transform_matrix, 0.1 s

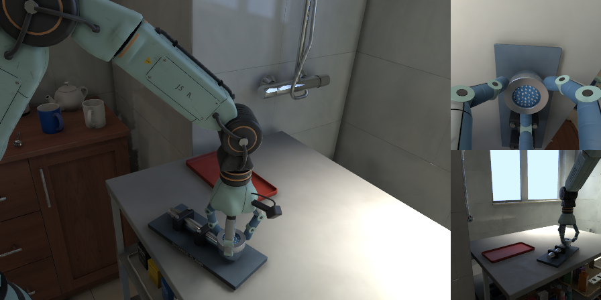R 390 -232 926, 0 0 -100, -93 36 0, 53, tips 0 -34 147, 30 18 146, -30 17 146. Base. Camera -33 -633 1462, 61 62 -49, 73 -68 4
matrix: -0.359 -0.933 0.003 0.390 -0.933 0.359 -0.001 -0.232 0.000 -0.003 -1.000 0.926; gripper: 0.053; thumb: 0.000 -0.034 0.147; index: 0.030 0.018 0.146; middle: -0.030 0.017 0.146
base: 0.000 0.000 0.000

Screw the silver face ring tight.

matrix: -0.372 -0.928 0.005 0.389 -0.928 0.372 -0.001 -0.232 -0.001 -0.005 -1.000 0.927; gripper: 0.039; thumb: 0.000 -0.017 0.141; index: 0.009 0.005 0.138; middle: -0.009 0.005 0.138
